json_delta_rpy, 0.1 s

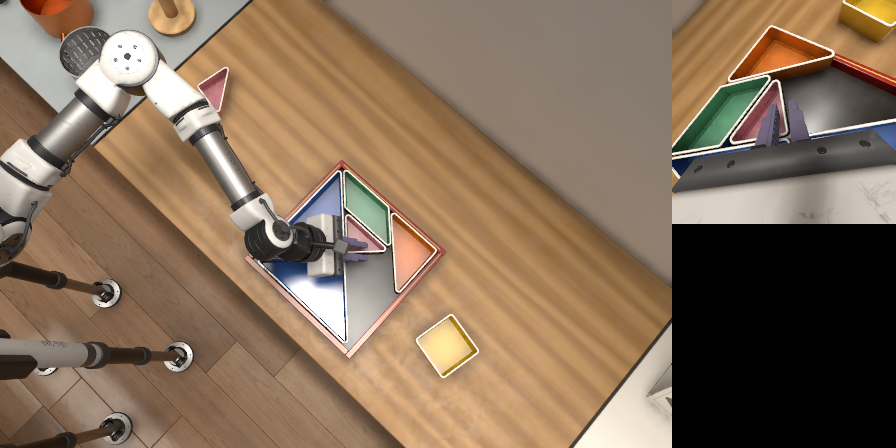R 631 -475 45, 47 -54 -70, -75 -66 0, 14. Base. Camera 444 -572 1149, 18 15 -97, 64 -77 0

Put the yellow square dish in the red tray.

{"arm": {"position": {"x": -0.3, "y": -1.5, "z": 10.5}}}
